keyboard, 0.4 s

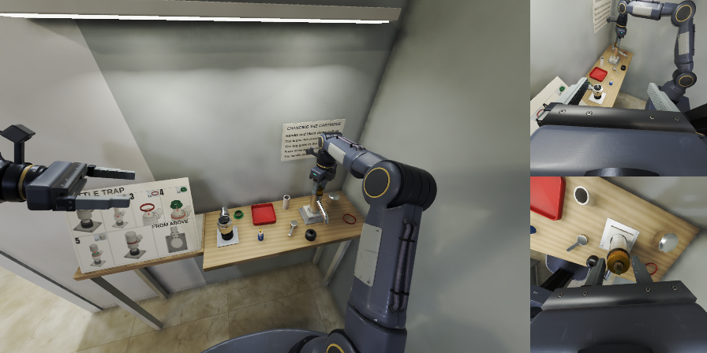R 231 512 564, 0 100 0, 77 0 63, 48. L -307 259 292, 82 43 39, 48 -12 -87, 110. Base. Camera 684, 0 62 79, 100 0 0

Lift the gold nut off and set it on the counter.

R> e46
